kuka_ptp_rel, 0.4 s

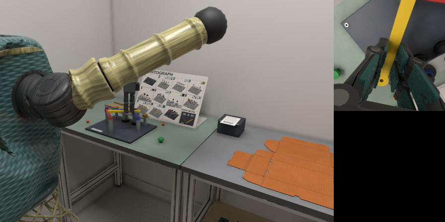R joints 125 43 54 127 -73 -66 -53, 574 -135 138, -2 2 -100, 82 57 0, 15. Torso joints 567. Base. Camera -446 -786 563, 86 37 -34, 41 -91 3

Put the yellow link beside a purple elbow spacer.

PTP_REL {A1 -0.86, A2 -0.01, A3 0.06, A4 0.05, A5 -0.89, A6 0.25, A7 0.41}
GRIP(0.2)
SET_torso({t1 -0.9})
